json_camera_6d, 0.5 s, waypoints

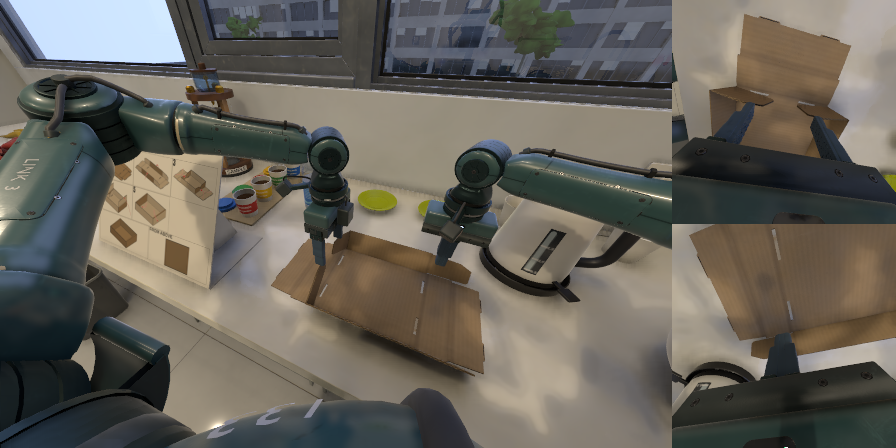R 220 72 468, 0 78 63, -91 -26 32, 0. L -14 46 486, 0 78 63, 40 -57 71, 79. Base. Head 20 38. Camera 436, 0 -78 -62
{"right": {"position": [0.220, 0.072, 0.468], "rotation": [-0.406, 0.575, -0.711, -0.914, -0.256, 0.315], "gripper": 0.000}, "left": {"position": [-0.014, 0.046, 0.486], "rotation": [-0.915, -0.253, 0.313, 0.402, -0.572, 0.714], "gripper": 0.079}, "base": [0.000, 0.000, 0.000], "head": [0.353, 0.671]}

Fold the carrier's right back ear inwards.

{"right": {"position": [0.280, 0.058, 0.493], "rotation": [-0.404, 0.572, -0.714, -0.915, -0.253, 0.315], "gripper": 0.000}, "left": {"position": [-0.014, 0.047, 0.487], "rotation": [-0.916, -0.249, 0.314, 0.401, -0.574, 0.714], "gripper": 0.108}, "base": [0.000, 0.000, 0.000], "head": [0.353, 0.671]}
